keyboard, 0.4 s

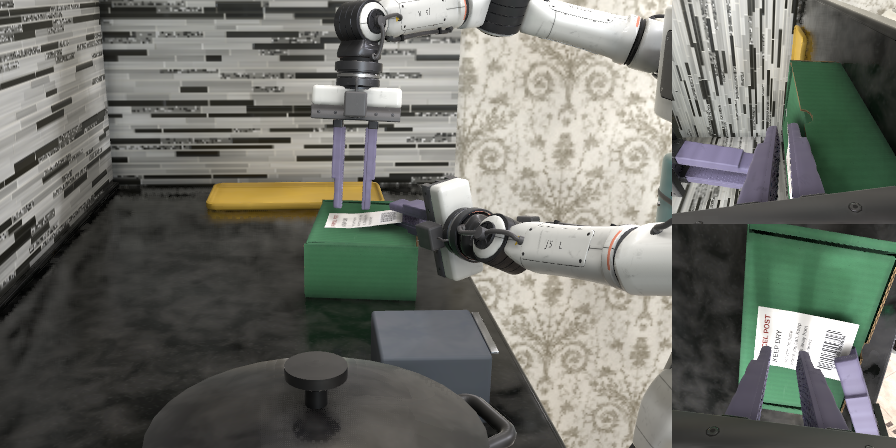R 24 307 1158, -5 98 -17, 100 3 -9, 30. L 97 325 1154, -41 10 91, 21 98 -2, 11. Base. Camera 1291, 0 28 96, 100 0 0

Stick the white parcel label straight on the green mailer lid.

R> f21 L> d1 r2
